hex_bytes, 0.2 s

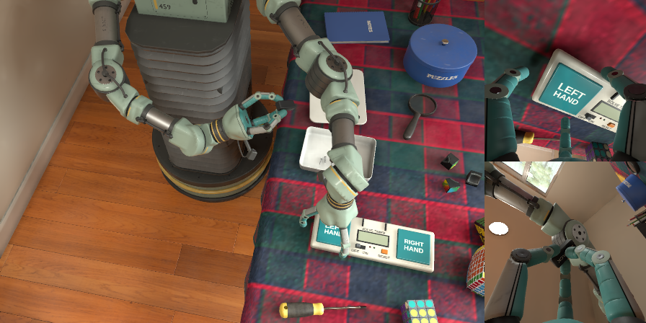R 63 831 667, 93 -34 15, -10 16 98, 14, tips 0 -18 145, 8 4 143, -16 10 146. L 187 1016 423, 1 100 -5, 69 3 72, 123, tips 0 69 147, 60 -35 147, -61 -35 147. Camera 1045, -3 85 53, 100 4 0

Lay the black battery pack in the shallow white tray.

800800800800800800FFF80080080080080080080080080087686066E85489F7A045B80082B8037C882180183B821802
